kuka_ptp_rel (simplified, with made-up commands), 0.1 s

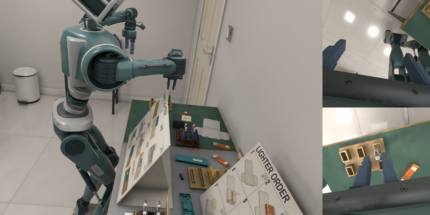R joints 89 -5 -98 64 -87 73 0, 495 124 123, 6 17 -98, 93 -36 -1, 20. L joints 108 89 -83 127 -74 110 -138, 298 366 281, 0 0 -100, 0 -100 0, 110. Torso joints 399. Base. Camera -126 -1148 708, 37 81 -46, 93 -36 11

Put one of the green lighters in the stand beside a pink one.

R: PTP_REL {A1 -0.19, A2 0.06, A3 -0.14, A4 0.10, A5 -0.13, A6 -0.20, A7 0.05}
